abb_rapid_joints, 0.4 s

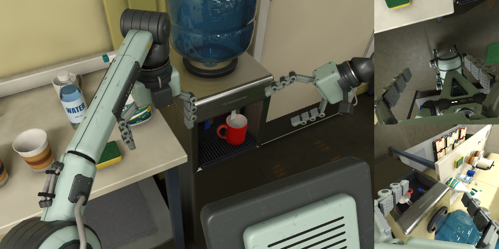R joints 7 118 16 108 -26 60 -130, 487 -241 1043, 41 65 -64, 32 56 77, 116. L joints 157 15 -127 72 -28 103 -138, 474 82 1112, 0 0 -100, 0 -100 0, 116. Torso joints 193. Camera 40 210 1587, 65 -28 -71, -43 -90 -3
T_ROB_R: MoveAbsJ [6.7,118.2,16.4,108.3,-26.1,59.5,-130.2], vmax, fine, tool0;
T_ROB_R: g_MoveTo 116.0;
T_ROB_L: MoveAbsJ [156.6,15.5,-127.1,71.9,-28.5,103.5,-138.2], vmax, fine, tool0;
T_ROB_L: g_MoveTo 116.0;
Set_torso [193.4];

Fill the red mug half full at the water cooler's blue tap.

T_ROB_R: MoveAbsJ [17.5,107.3,-0.7,114.9,-18.4,33.3,-123.5], vmax, fine, tool0;
T_ROB_L: MoveAbsJ [156.6,15.5,-127.1,72.1,-28.5,103.3,-138.1], vmax, fine, tool0;
Set_torso [194.3];
